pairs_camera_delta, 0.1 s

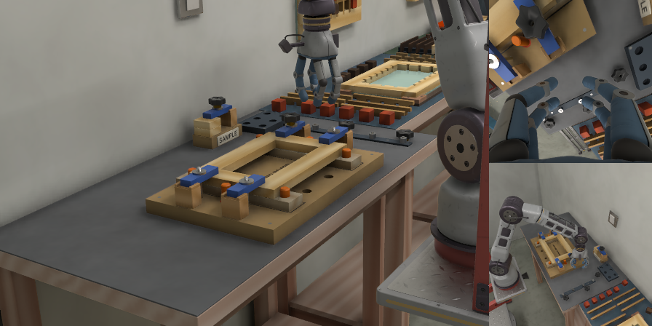R 163 -148 1698, 5 94 33, -45 -27 85, 37, tips 18 -26 146, 18 26 147, -18 26 147, -18 -27 147. Base. Camera 531, -5 -94 -34

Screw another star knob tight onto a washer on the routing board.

position x=+25 y=-1 z=+33 rotation rx=-0.3 ry=-16.1 rz=-5.5 grip=+1 index index_x=+0 index_y=+0 index_z=+0 middle middle_x=+0 middle_y=+0 middle_z=+0 ring ring_x=+0 ring_y=+0 ring_z=+0 | base forward=+0 left=+0 turn_left=+0.0
